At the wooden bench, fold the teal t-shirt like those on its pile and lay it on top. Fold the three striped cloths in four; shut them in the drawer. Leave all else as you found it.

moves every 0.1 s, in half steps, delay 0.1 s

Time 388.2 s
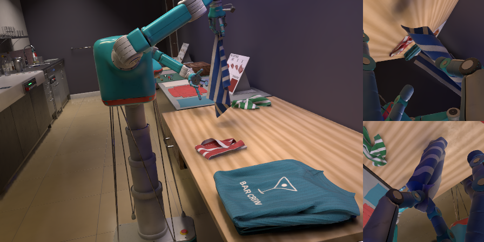C516 R545519673506599516402509483000t500494621i575500622m500504620r424500621e512489602 L521596727540532414591500542046t500530623i591500613m500471623r404500609e443542801

hold
hold
hold
hold
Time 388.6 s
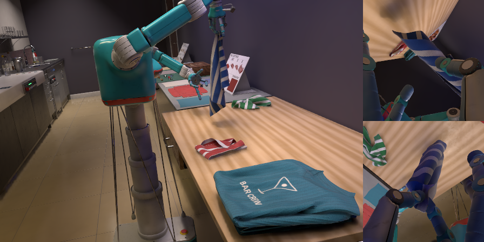C516 R545519673506599516402509483000t500494621i575500622m500504620r424500621e512489602 L521596727540532414591500542046t500530623i591500613m500471623r404500609e443542801

hold
hold
hold
hold
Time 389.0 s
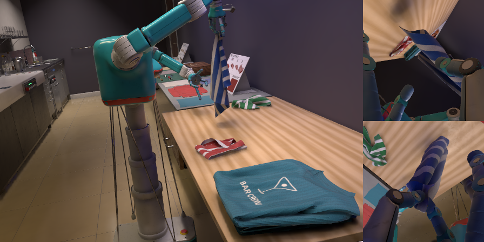C516 R545519673506599516402509483000t500494621i575500622m500504620r424500621e512489602 L521596727540532414591500542046t500530623i591500613m500471623r404500609e443542801

hold
hold
hold
hold
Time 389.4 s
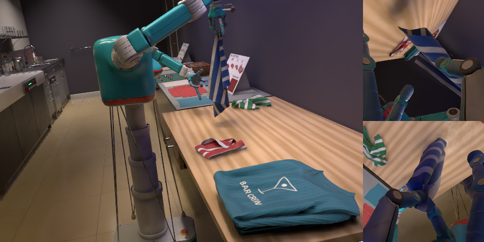C516 R545519673506599516402509483000t500494621i575500622m500504620r424500621e512489602 L521596727540532414591500542046t500530623i591500613m500471623r404500609e443542801

hold
hold
hold
hold
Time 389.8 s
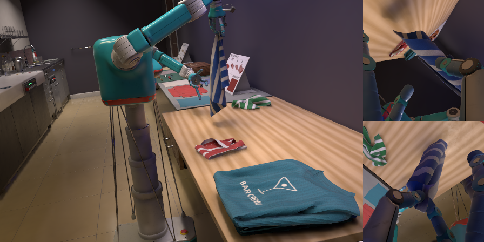C516 R545519673506599516402509483000t500494621i575500622m500504620r424500621e512489602 L521596727540532414591500542046t500530623i591500613m500471623r404500609e443542801

hold
hold
hold
hold
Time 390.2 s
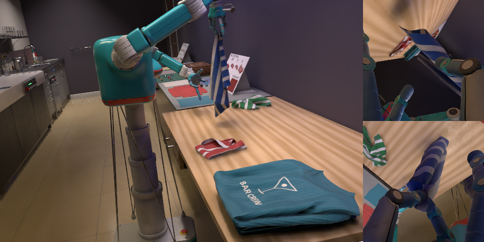C516 R545519673506599516402509483000t500494621i575500622m500504620r424500621e512489602 L521596727540532414591500542046t500530623i591500613m500471623r404500609e443542801

hold
hold
hold
hold
